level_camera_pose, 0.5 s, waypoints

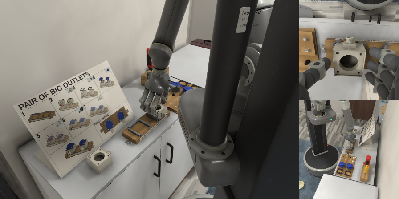R 29 591 781, -5 100 4, -64 0 -77, 76, tips 0 -50 175, 30 49 178, 0 49 178, -30 49 178. Base. Camera 674, 0 58 81, 100 1 0
R507648445495600504436500423076t500500500i500500500m500500500r500500500 B500500500

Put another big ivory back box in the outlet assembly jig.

R492640427496600501473500404077t500499500i500501500m500501500r500501500
